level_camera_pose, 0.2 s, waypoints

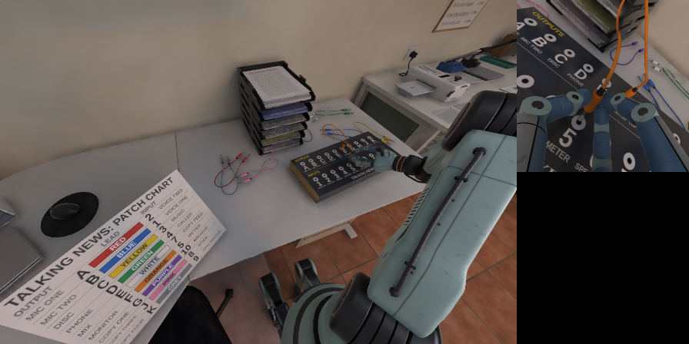R 421 545 523, -58 44 69, 76 -1 65, 6, tips 0 -23 146, 6 1 147, -5 1 147. Base. Camera 1393, 0 79 62, 100 0 0
R605636381442544569576499565006t500500500i500500500m500500500 B500500500

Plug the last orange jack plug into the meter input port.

R606637381442544569576499565011t500512495i481491487m519491487
